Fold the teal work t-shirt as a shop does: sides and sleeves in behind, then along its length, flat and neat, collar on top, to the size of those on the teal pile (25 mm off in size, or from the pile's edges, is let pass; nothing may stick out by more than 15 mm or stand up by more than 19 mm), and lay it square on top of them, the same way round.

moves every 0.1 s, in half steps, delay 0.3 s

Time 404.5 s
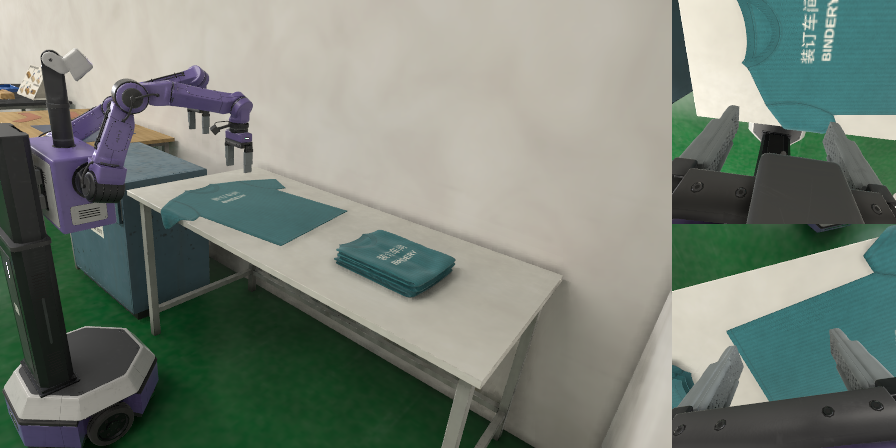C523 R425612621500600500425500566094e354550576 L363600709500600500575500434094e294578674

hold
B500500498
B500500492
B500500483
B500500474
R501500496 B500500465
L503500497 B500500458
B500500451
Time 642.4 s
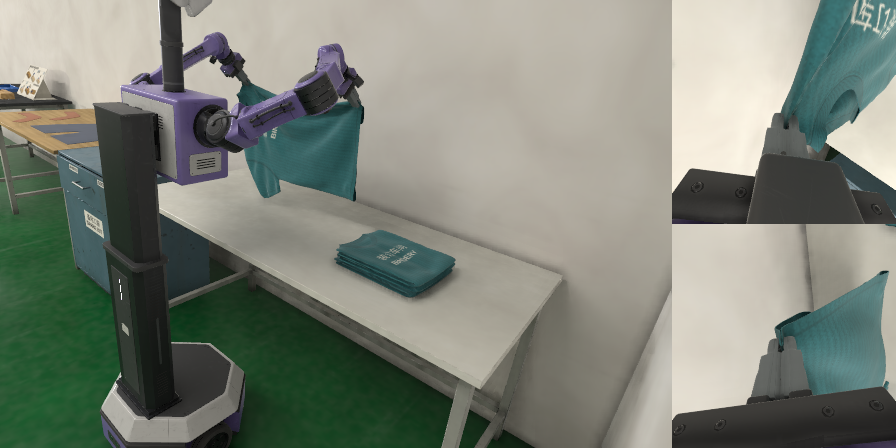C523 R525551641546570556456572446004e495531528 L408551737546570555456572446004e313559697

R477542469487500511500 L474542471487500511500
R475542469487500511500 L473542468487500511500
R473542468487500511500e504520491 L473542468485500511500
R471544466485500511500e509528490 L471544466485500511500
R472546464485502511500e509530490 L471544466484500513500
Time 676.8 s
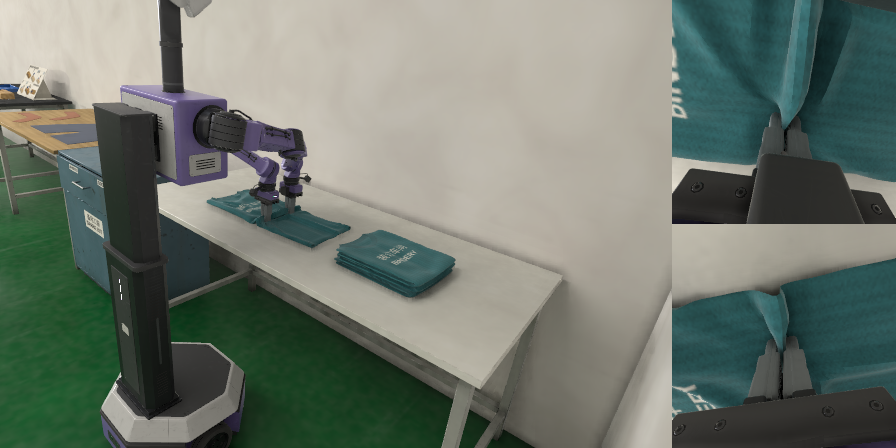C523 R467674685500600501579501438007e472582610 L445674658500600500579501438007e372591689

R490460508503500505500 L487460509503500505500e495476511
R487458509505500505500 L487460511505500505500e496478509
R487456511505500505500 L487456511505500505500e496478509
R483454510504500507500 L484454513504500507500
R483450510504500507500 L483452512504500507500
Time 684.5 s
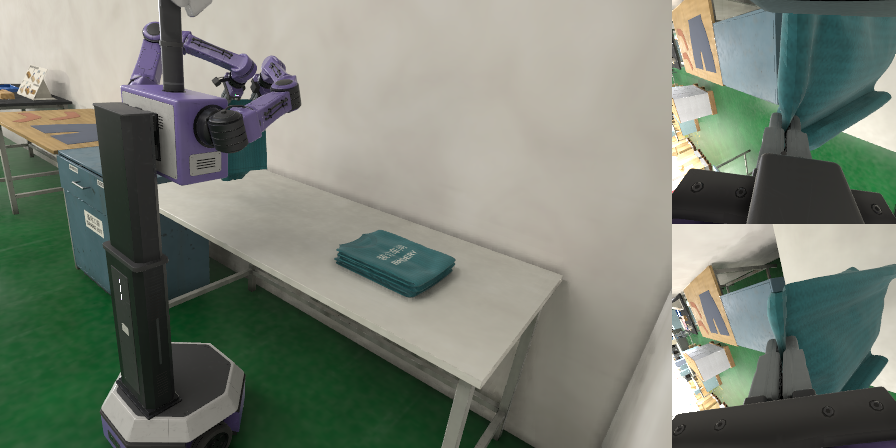C523 R417567721453571553553570453007e466544612 L391567697450570550539570441007e337511679

R500498500506496493500 L500498498494508509500
R500498500505496495500 L500500500494506507500e502494492
hold
hold
L500498498
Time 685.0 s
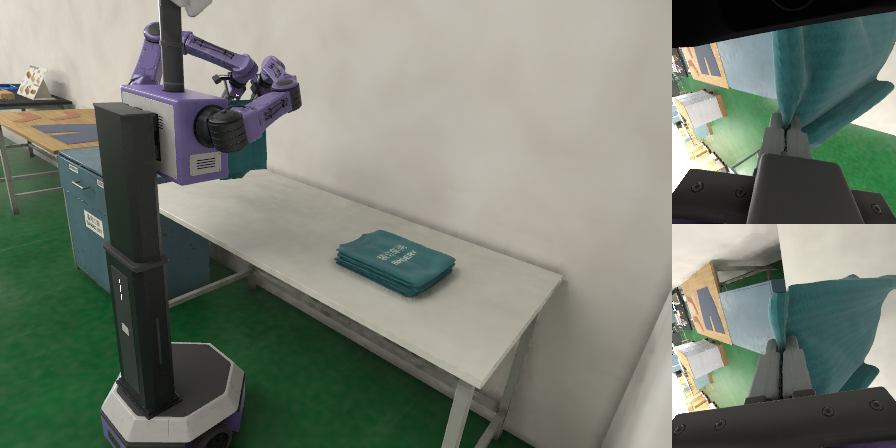C523 R418567721455571554558570458007e466544612 L391567697448570549531569434007e338511679

hold
hold
hold
hold
hold
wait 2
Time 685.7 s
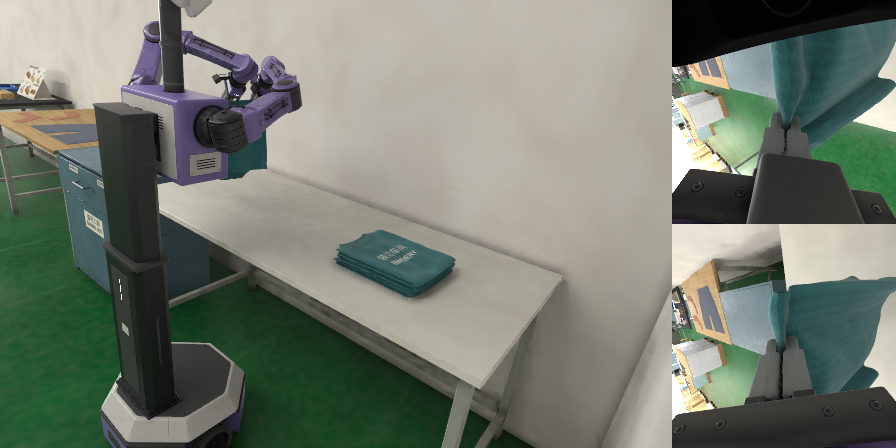C523 R418567721455570555559570459007e466544612 L391567697448570548531568434007e338510678

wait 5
B499500497
B499500491
B498500484
B496500477
B494500470
R503498497 L501498496 B494500463
L501498496 B493500457
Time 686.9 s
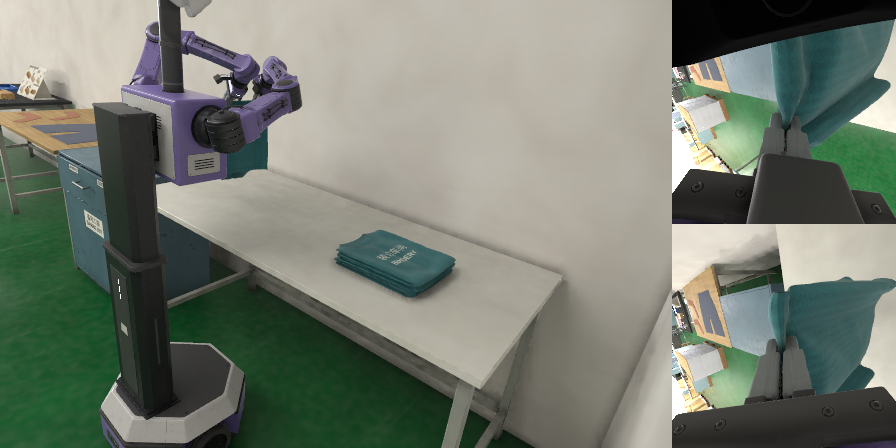C523 R423567719457570556557570456007e467544608 L396567696450570550528568432007e342510678

B492500451
R502500499 B490500445
L500500498500502500500 B490501439
B489501435
L501498496 B488501431
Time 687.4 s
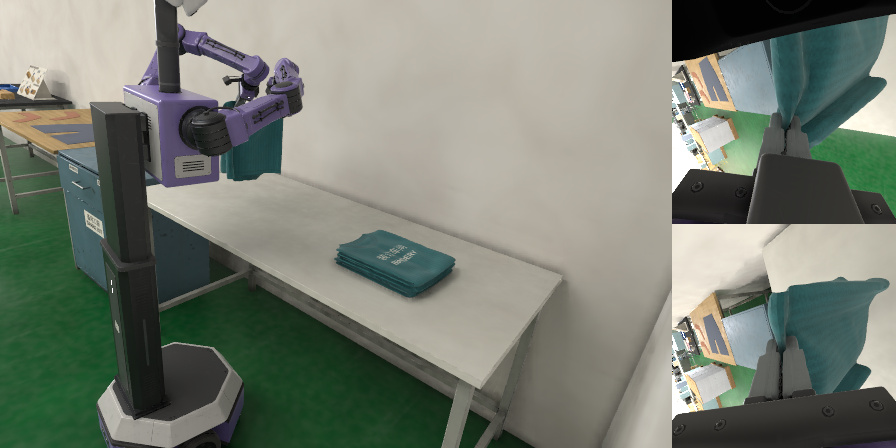C523 R443567706467570563549570448007e468544589 L412567688459570558517568429007e356510680

B487501427
R499498498 B487501423
B487501421
B486501418
B485501416
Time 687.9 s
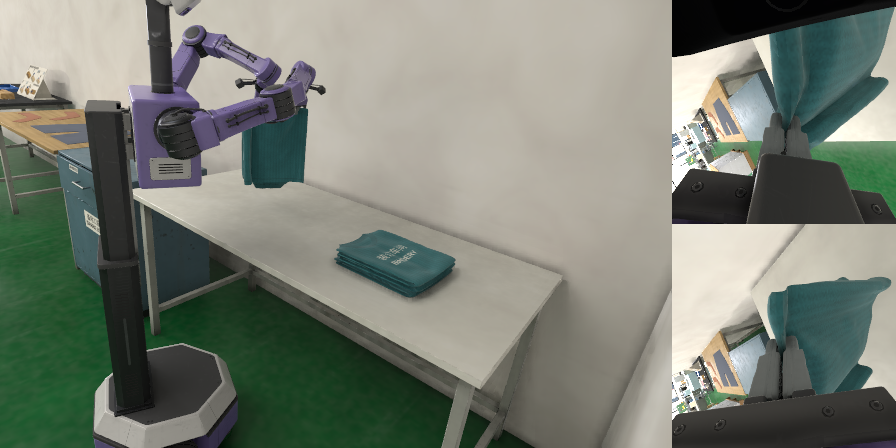C523 R470567679484570569534570437007e463544560 L436567670476570567497568427007e379510677

B485501414
R499498498 B486501414
B486501414
B485501414
B485501415
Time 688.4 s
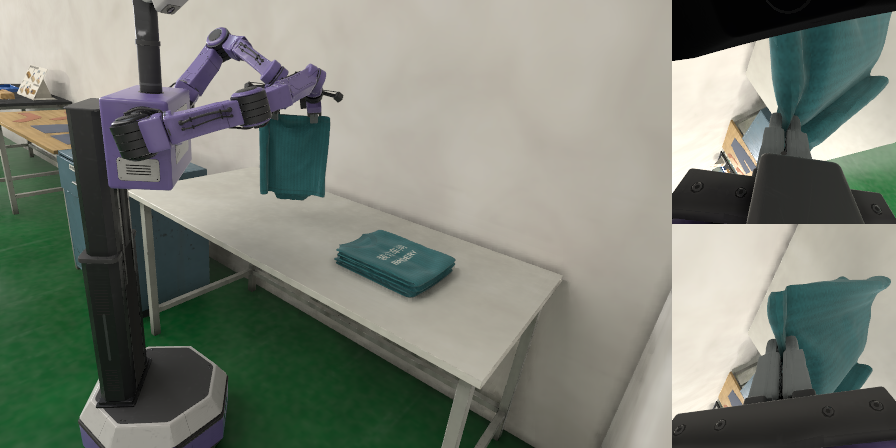C523 R491567640506570571512570430007e448544528 L455567641498570571475568431007e404510666

R498498501498502500500 B486501416
B486501419
B486501421
R500500502500500500500 B487501425
B488501428
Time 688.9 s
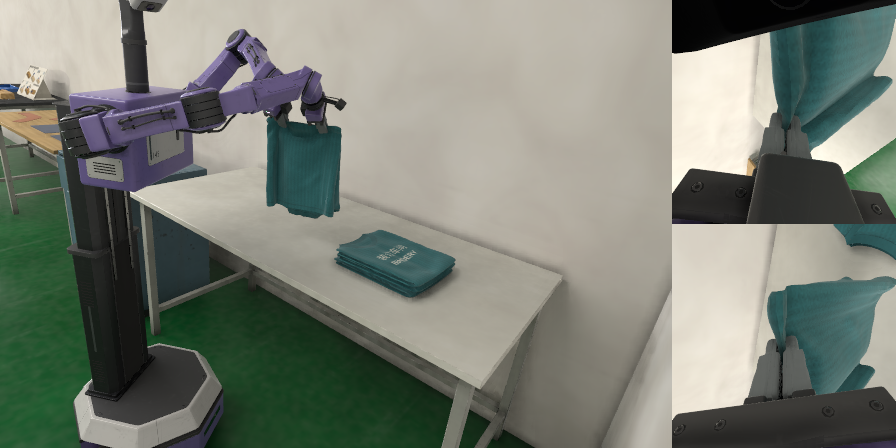C523 R499567596528571565490569429007e424544503 L466567608520570568455568443007e424510647

B489501433
B489501438
B490501443
B491501448
B492501454
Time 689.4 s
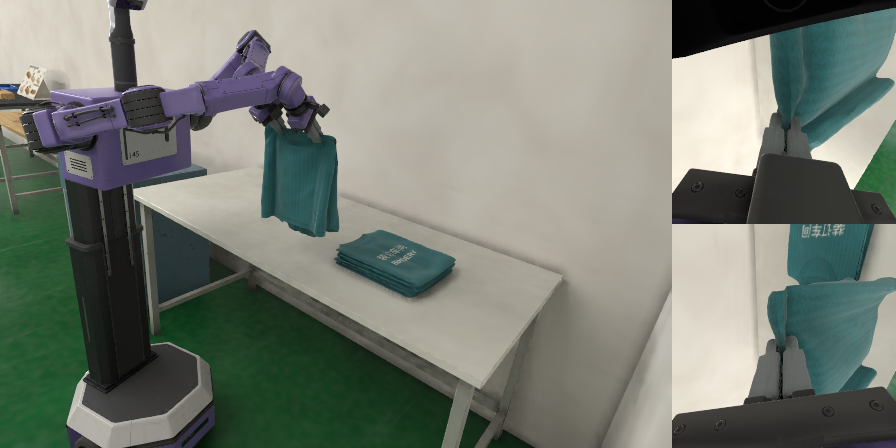C523 R495567559544571555472570434007e399544489 L466567580537570561441568456007e436510628

R500500502 L500500502 B493501461
B495501467
B496501473
R501500502 L501500502 B497501480
B498501487
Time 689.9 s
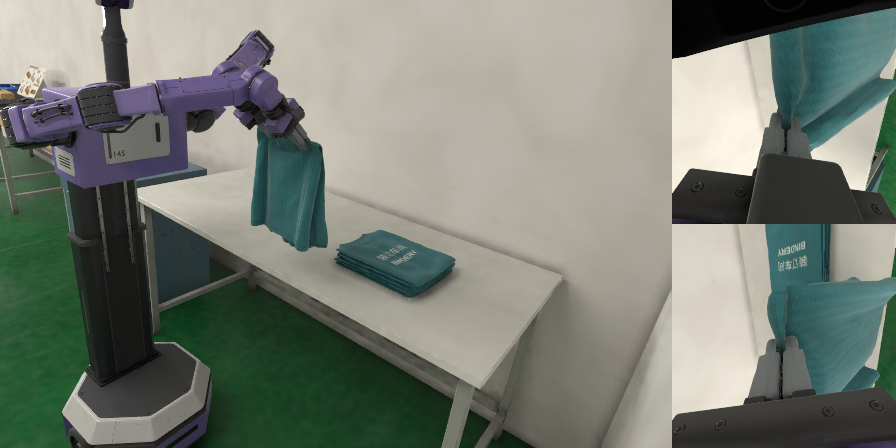C523 R488567537552571548461570439007e381544484 L462567562546570554435568466007e441510615

R501498504
L501500502 B502501498
B508501500
L502500500 B516501500
B523500498
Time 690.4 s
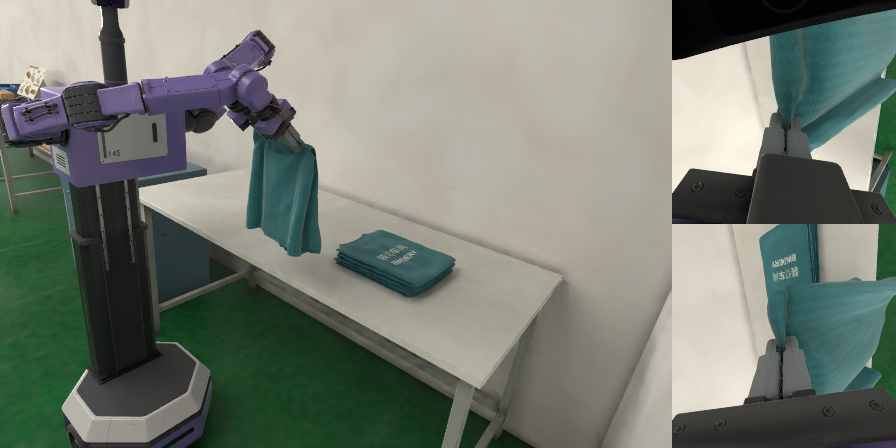C523 R486567532554571545459569441007e377544483 L461567558549570552434568469007e442510611

B530500495
B536500495
B542500496
B548500495
B554500496
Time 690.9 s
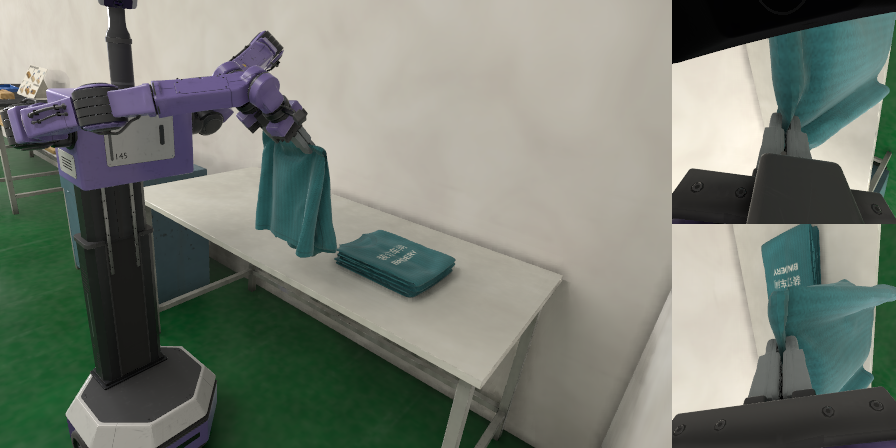C523 R496567524554571545459569441007e388544475 L472567550548570552434568469007e452511603

B559500496
B563499496
R503502497 B566499496
B569499497
B572499498
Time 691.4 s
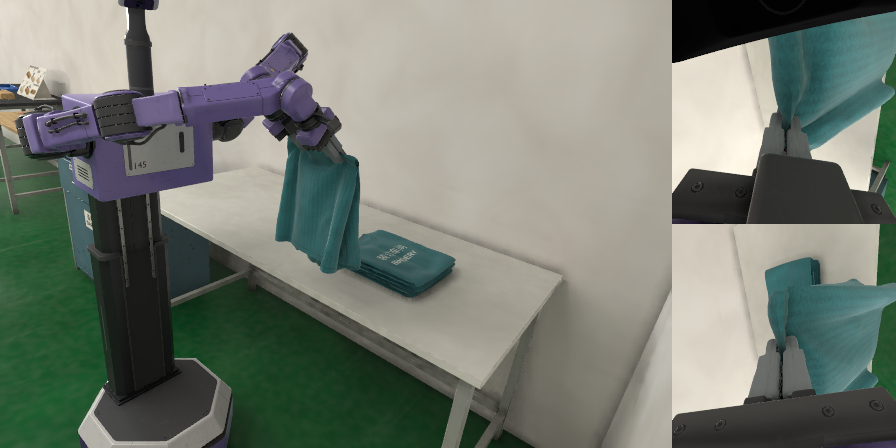C523 R519567505554571545459569441007e410544456 L494567531549570552434568469007e475510584

B573499499
B574499500
B574500500
B574500500
B572500499
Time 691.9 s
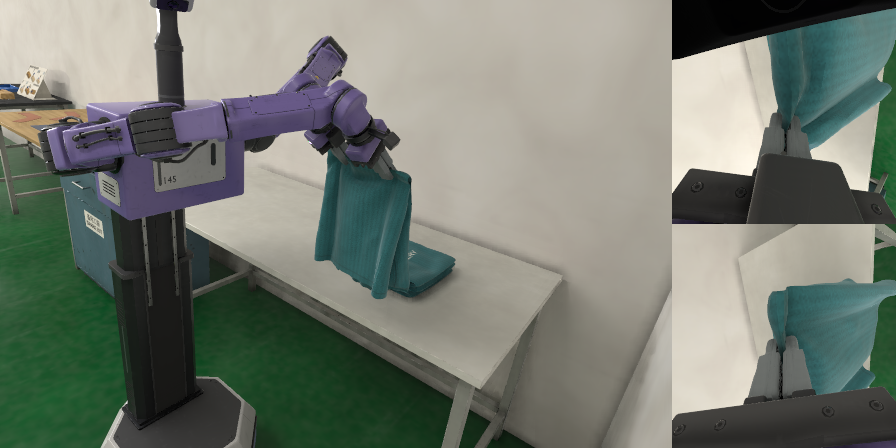C523 R548567479555571545458569441007e438544431 L524567505549570551433568470007e504510559

B570499498
B567499499
B564500501
B560500502
B556500500
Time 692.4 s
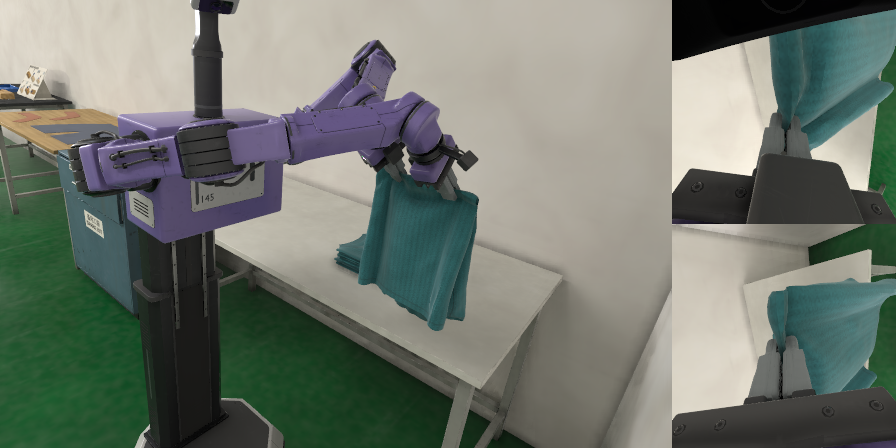C523 R577567453555571544458569442007e467544406 L553567480549570551433568470007e534510534

B550500499
B544500499
B538500499
B533500500
B526500500
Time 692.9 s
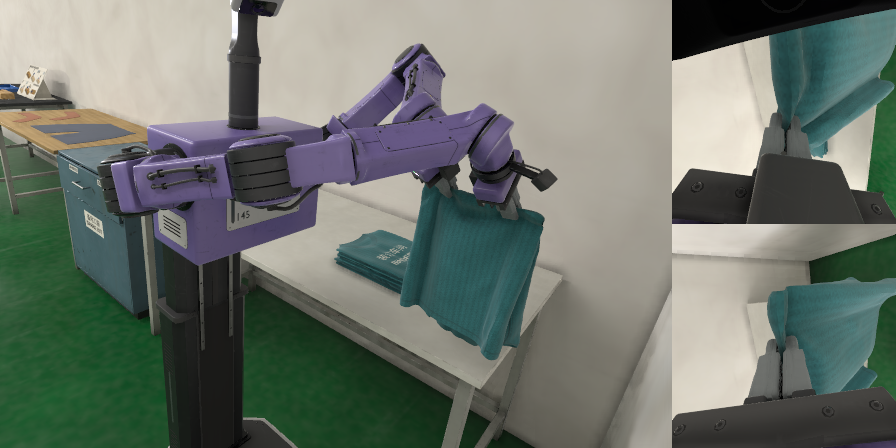C523 R599568435555571545458569442007e489544388 L575567461549570551433568470007e555510515

B518500500
B511500500
hold
hold
hold
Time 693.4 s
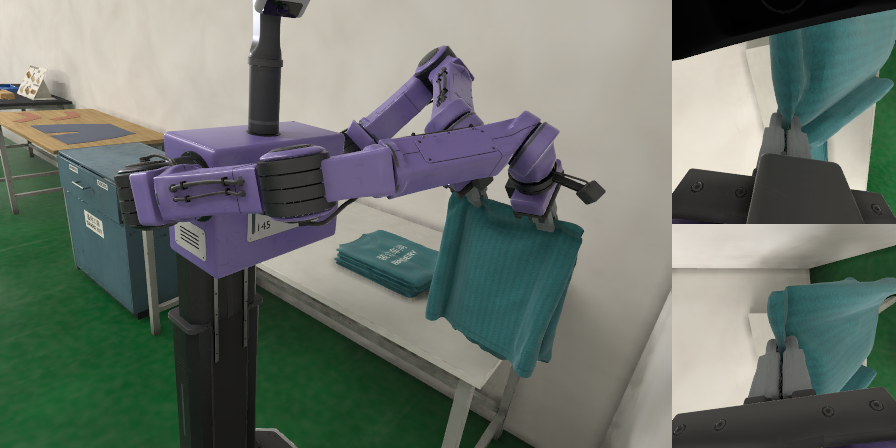C523 R608568426555571544458569442007e498544380 L584567453549570551433568470007e565510507

hold
hold
hold
hold
hold
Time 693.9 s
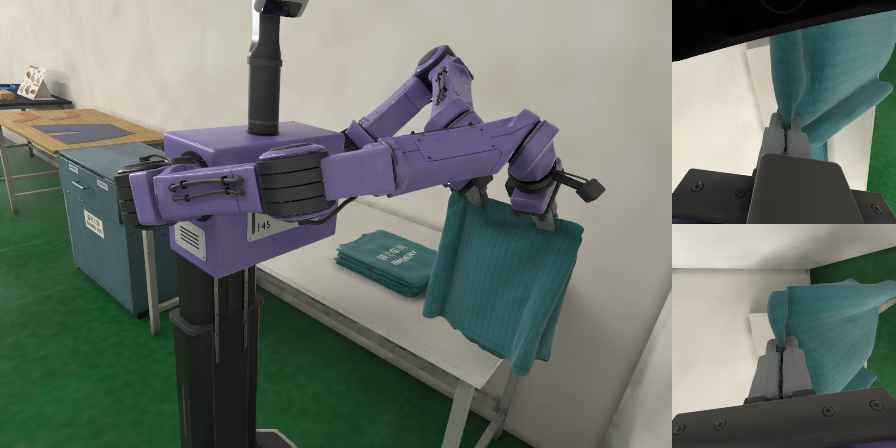C523 R608567427555571544458569442007e498544380 L584567453549570551433568470007e565510507

hold
hold
R500500500
hold
hold
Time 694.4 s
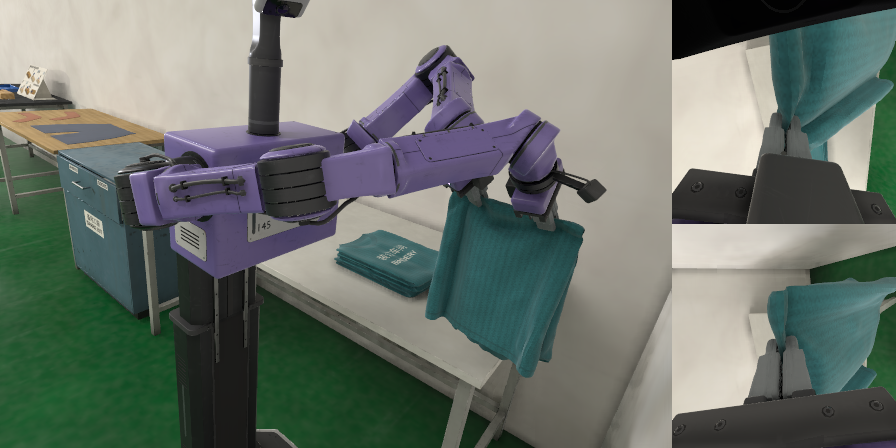C523 R608567427555571544458569442007e498544380 L584567453549570551433568470007e565510507

hold
hold
hold
hold
hold
hold
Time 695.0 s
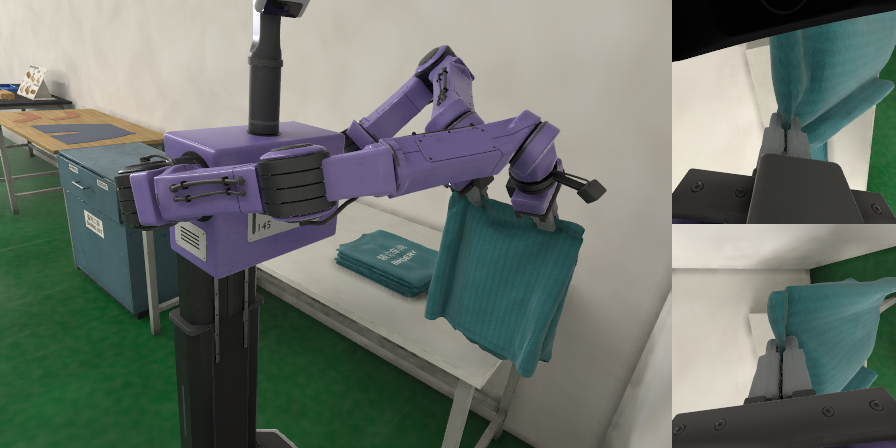C523 R608567427555571544458569442007e498544380 L584567453549570551433568470007e565510507

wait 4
B501500503
B502500508
B504500515
B506500522
R501500502 L501500502 B507500529
B509500535
